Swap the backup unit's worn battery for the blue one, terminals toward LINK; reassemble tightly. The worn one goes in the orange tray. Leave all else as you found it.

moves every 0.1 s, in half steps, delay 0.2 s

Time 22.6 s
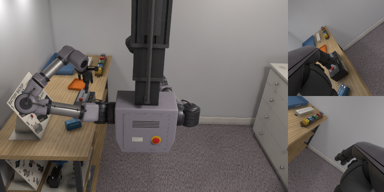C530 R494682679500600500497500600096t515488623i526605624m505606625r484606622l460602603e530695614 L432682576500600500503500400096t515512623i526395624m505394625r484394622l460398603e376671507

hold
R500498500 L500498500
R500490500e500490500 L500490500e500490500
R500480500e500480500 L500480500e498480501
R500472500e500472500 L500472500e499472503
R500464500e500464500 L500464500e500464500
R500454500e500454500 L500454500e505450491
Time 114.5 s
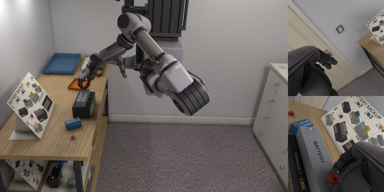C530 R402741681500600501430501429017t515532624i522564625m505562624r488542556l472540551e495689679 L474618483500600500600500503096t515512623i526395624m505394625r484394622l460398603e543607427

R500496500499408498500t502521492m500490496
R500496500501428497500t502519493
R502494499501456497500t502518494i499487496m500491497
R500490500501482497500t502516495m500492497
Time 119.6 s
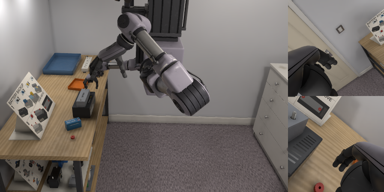C530 R407754713500600501400500499066t515507624i524587626m505587625r489540566l473538559e503688682 L474618483500600500600500503096t515512623i526395624m505394625r484394622l460398603e543607427

R491434405
R490468379
R489492371
R485506368
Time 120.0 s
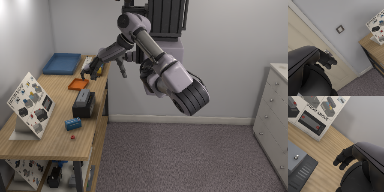C530 R405733701500600501400500499072t515504624i524590625m505590625r489540566l473538559e510678690 L474618483500600500600500503096t515512623i526395624m505394625r484394622l460398603e543607427

R486510370
R488506389
R491504409
R494502450
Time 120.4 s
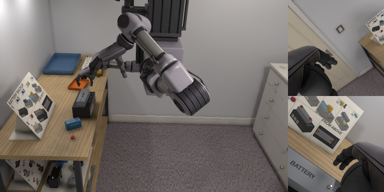C530 R403733674500600501400500499072t515504624i524590625m505590625r489540566l473538559e509696675 L474618483500600500600500503096t515512623i526395624m505394625r484394622l460398603e543607427

R498502481
hold
R500500500
R500502500
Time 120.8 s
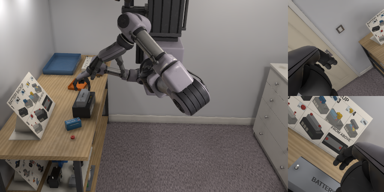C530 R402733662500600501400500499072t515504624i524590625m505590625r489540566l473538559e506705662 L474618483500600500600500503096t515512623i526395624m505394625r484394622l460398603e543607427

R499520498
R501542497497500499500
R503552497
R502548499
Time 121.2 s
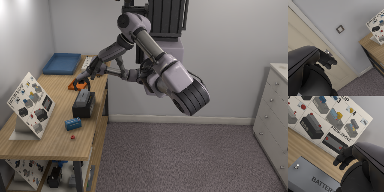C530 R402735662500600501400500499072t515504624i524590625m505590625r489540566l473538559e506705662 L474618483500600500600500503096t515512623i526395624m505394625r484394622l460398603e543607427

R500542500
R500540500
R500526500
hold
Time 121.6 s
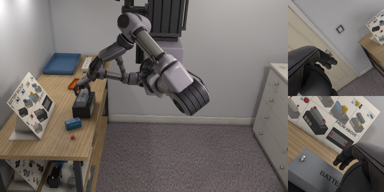C530 R402745661500600499400500499072t515504624i524590625m505590625r489540566l473538559e507708657 L474618483500600500600500503096t515512623i526395624m505394625r484394622l460398603e543607427

R500502500
Rt500502500i500499500m500499500
Rt500505500i500496500m500495500
Rt500508500i499492500m500492500
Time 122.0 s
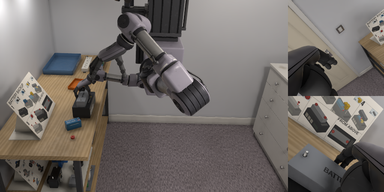C530 R402748661500600499400500499072t515504624i524590625m505590625r489540566l473538559e507708656 L474618483500600500600500503096t515512623i526395624m505394625r484394622l460398603e543607427

Rt500510500i499490500m500490500
Rt500504500i500495500m500495500
Rt500499500i500499500m500500501
Rt500508499i500497499m500497499r500500499l500500499
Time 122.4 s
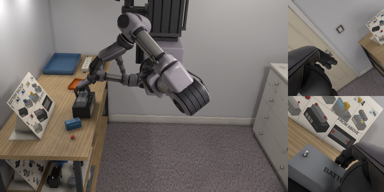C530 R402748661500600499400500499056t515511624i524582626m505582625r489540566l473538559e507708656 L474618483500600500600500503096t515512623i526395624m505394625r484394622l460398603e543607427

Rt501520497i499491499m500491498r500500497l500500497
Rt502530494i499486498m500486496
Rt502528495r500500497l500500498
Rt502529494i499484498m500484496r500500497l500500498
Rr500500497l500500498
Rt503529494r500500497l500500498
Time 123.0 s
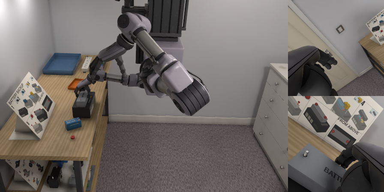C530 R402748661500600499400500499053t515514624i524581625m505581625r489540562l473538556e507708656 L474618483500600500600500503096t515512623i526395624m505394625r484394622l460398603e543607427

R500498500
R500482500m500485497r500501497l500501498
R500460500
R500446500
